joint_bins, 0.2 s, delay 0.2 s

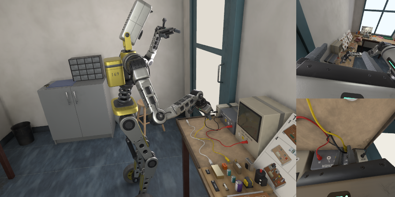R joints 6 32 -11 105 29 -74 9, 474 -280 69, 49 8 -87, -16 99 0, 12. L joints 63 39 -13 110 -64 73 -24, 390 101 588, 10 -99 -12, -98 -8 -16, 110. Torso joints 458. Base. Camera -144 -1227 666, 21 90 -37, 96 -26 -9

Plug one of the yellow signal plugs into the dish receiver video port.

137 119 127 115 110 127 145 1 128 128 128 128 128 128 128 255 128 128 128 128
